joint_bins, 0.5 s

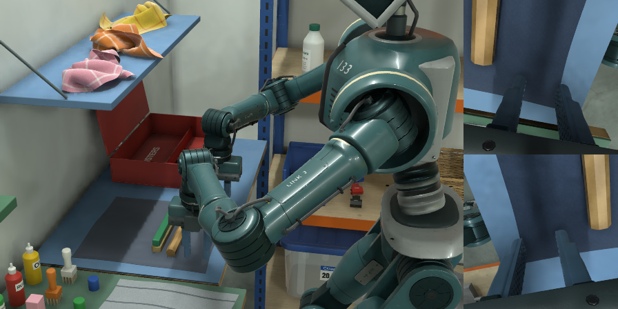R joints 53 26 -72 104 -122 97 -19, 400 -68 32, 1 1 -100, 100 0 1, 32. L joints 56 40 -76 109 -117 90 -25, 402 146 30, 1 0 -100, -100 1 -1, 32. Torso joints 385. Base. Camera 127 1272 799, 16 -89 -42, -98 -18 0

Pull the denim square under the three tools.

127 128 127 125 126 125 126 75 126 127 127 125 126 125 127 74 128 128 128 128
